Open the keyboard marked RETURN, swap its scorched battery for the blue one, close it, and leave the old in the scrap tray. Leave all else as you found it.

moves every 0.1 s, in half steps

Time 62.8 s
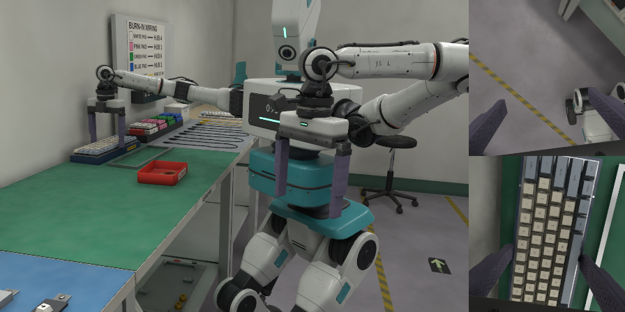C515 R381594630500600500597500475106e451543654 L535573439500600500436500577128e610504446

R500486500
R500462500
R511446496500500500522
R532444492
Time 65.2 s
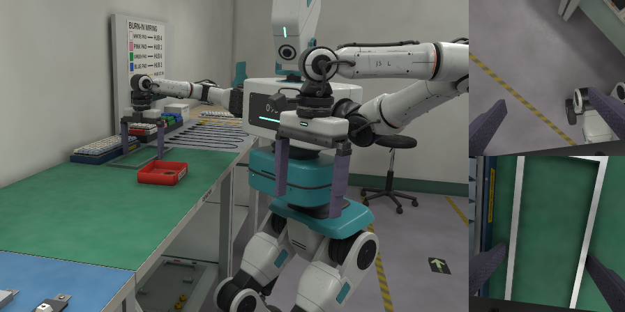C515 R416601622500600500597500475128e473545669 L535573439500600500436500577128e610504445

hold
R502500499500500500477
hold
hold
hold
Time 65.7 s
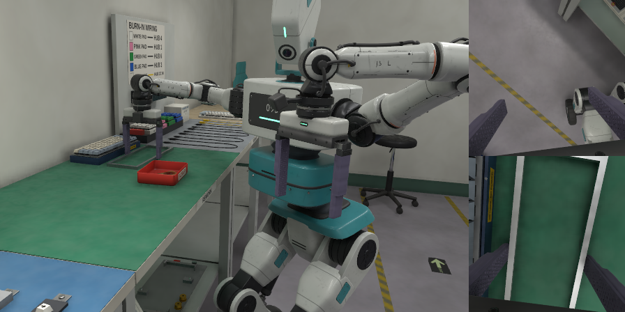C515 R416601622500600500597500475115e473545669 L535573439500600500436500577128e610504445

hold
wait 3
R500490500
R500478500
R499460498
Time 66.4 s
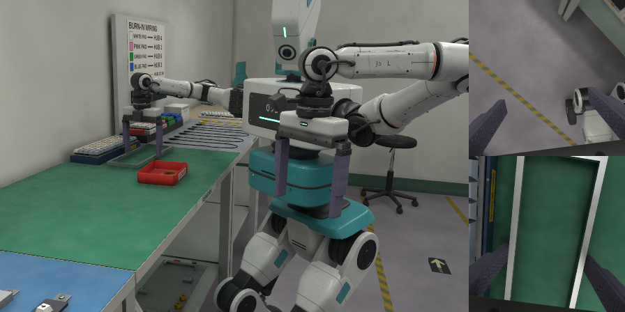C515 R416598622500600500597500475115e472545669 L535573439500600500436500577128e610504445

R494446501e484508491
R473444508e469502485
R446450514
R424464519
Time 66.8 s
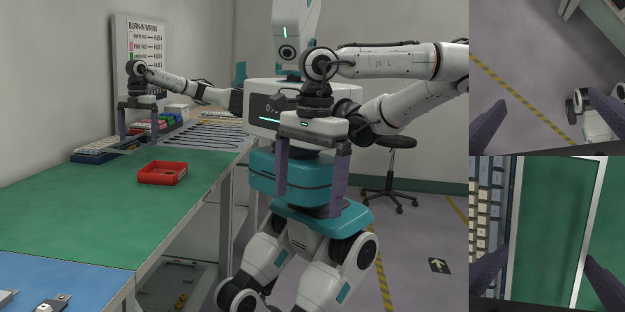C515 R410587623500600499597499475115e466545666 L535573439500600500436500577128e610504445

R408480523
R406494524
R415502524
R429508520
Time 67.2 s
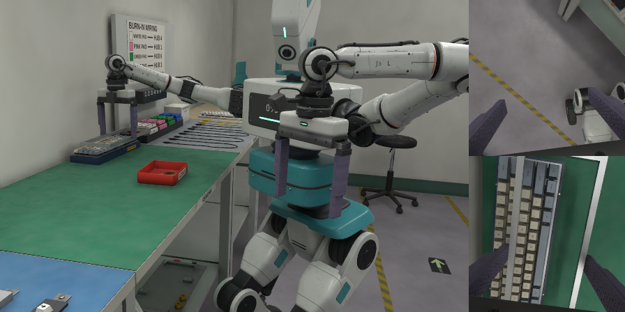C515 R390584628501600499597498475115e454542657 L535573439500600500436500577128e610504445

R444512515
R465514510
R481514506
R490510503
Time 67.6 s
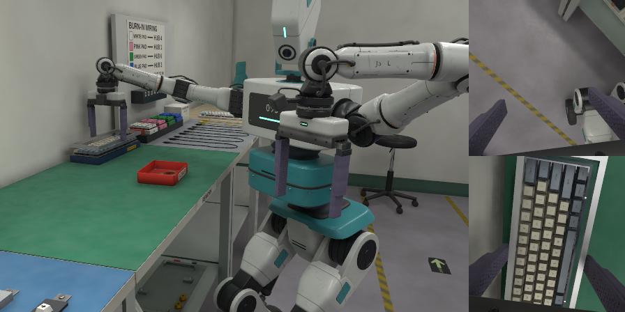C515 R382587630500600500597500475115e450542653 L535573439500600500436500577128e610504445

hold
hold
hold
R500506500
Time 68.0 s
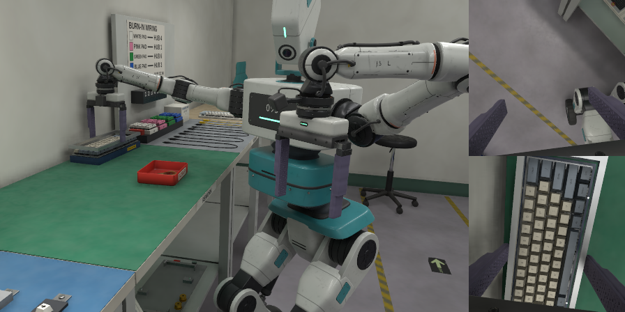C515 R381588630500600500597500475115e450542653 L535573439500600500436500577128e610504445

R500516500
R500520500
R500520500
R500516500
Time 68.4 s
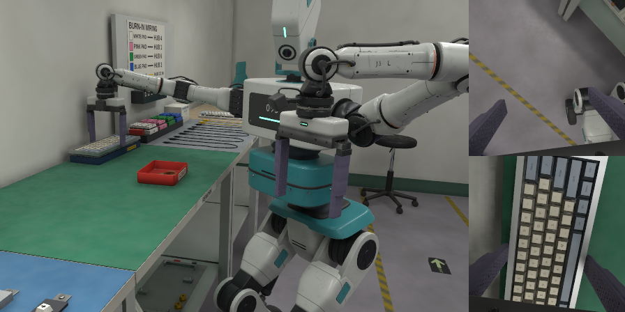C515 R381593630500600500597500475115e450542653 L535573439500600500436500577128e610504445

R500514500
R500510500
R500508500
hold
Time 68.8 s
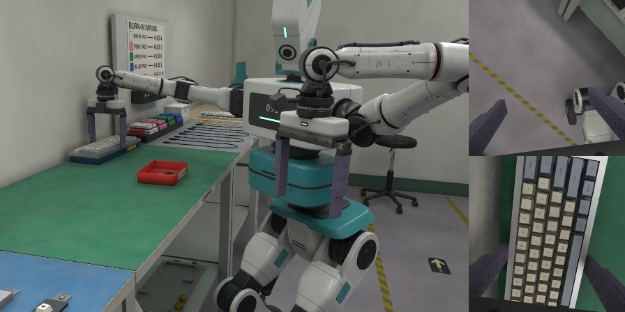C515 R381595631500600500597500475115e451543654 L535573439500600500436500577128e610504445

hold
hold
R500502500
R500500500500500500514
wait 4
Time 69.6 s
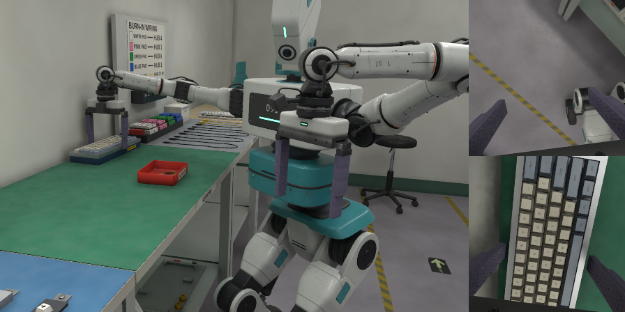C515 R381595631500600500597500475128e451543654 L535573439500600500436500577128e610504445

hold
R500498500
R500490500
R500478500
R505466497
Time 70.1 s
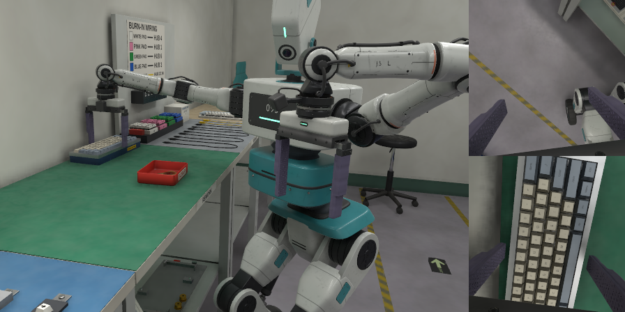C515 R381592631500600500597500475128e450542654 L535573439500600500436500577128e610504445

R517456493
R535450485
R549452480
R542466484
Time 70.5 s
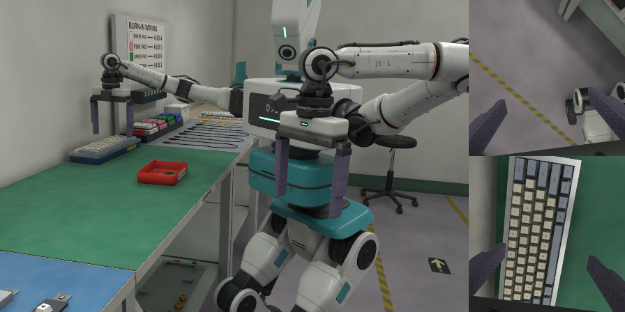C515 R388582628499600500597501475128e453542656 L535573439500600500436500577128e610504445

R527484490
R520490491
R520490491
R519492492
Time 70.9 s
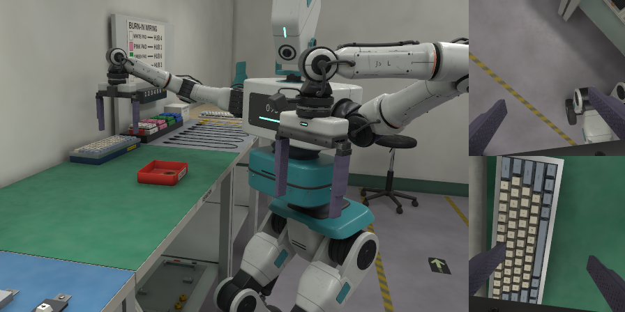C515 R394578625500600500597500475128e454542657 L535573439500600500436500577128e610504445

R519492492
R520490491
R523490492e510496506
R521490493e512486509 Le501496502
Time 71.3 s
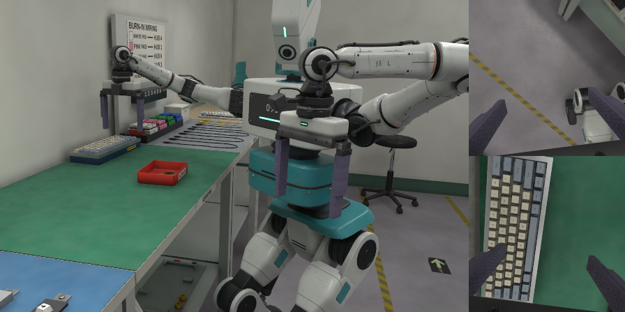C515 R398576624500600500597500475128e456542659 L535573439500600500436500577128e610504445

R511496496
hold
hold
hold
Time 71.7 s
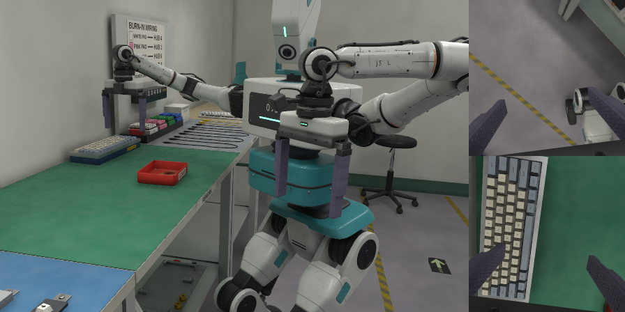C515 R400576623500600500597500475128e457540660 L535573439500600500436500577128e610504446

R500500500
hold
hold
hold
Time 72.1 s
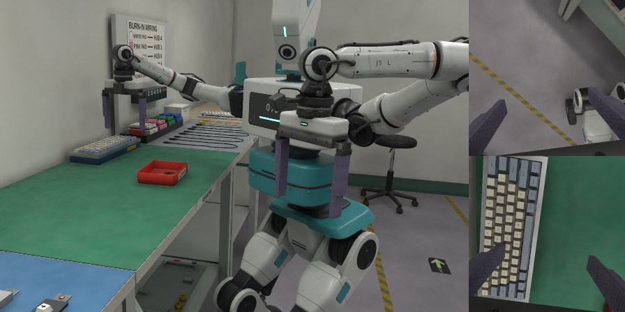C515 R400576623500600500597500475128e457540659 L535573439500600500436500577128e610504446

hold
hold
hold
hold
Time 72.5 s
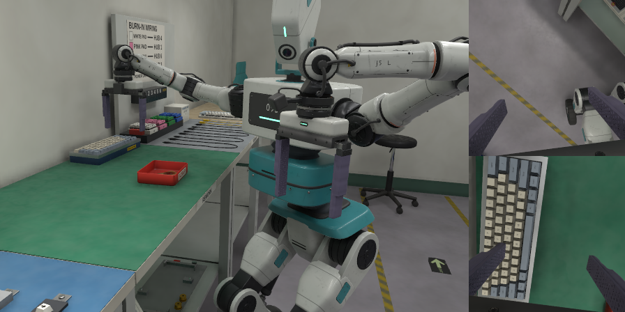C515 R400576623500600500597500475128e457540659 L535573439500600500436500577128e610504446

done
